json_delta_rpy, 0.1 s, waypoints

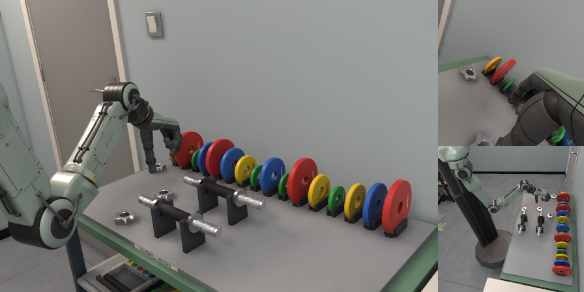R 391 467 130, 8 9 -99, 62 77 12, 77, tips 19 1 151, 24 112 152, 5 81 141, -13 49 80. Base. Camera 387 -696 554, 13 93 -33, 98 -17 -8

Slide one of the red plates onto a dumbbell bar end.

{"arm": {"position": {"x": -0.3, "y": 0.5, "z": -0.1}, "rotation": {"roll": -0.1, "pitch": 0.1, "yaw": -0.8}, "grip": 1.00, "thumb": {"thumb_x": 0.7, "thumb_y": -13.5, "thumb_z": -2.5}, "index": {"index_x": 6.0, "index_y": 14.0, "index_z": -3.0}, "middle": {"middle_x": 3.8, "middle_y": 44.3, "middle_z": 9.8}, "ring": {"ring_x": 0.0, "ring_y": 0.0, "ring_z": -0.1}}, "base": {"forward": 0.1, "left": 0.0, "turn_left": 0.0}}
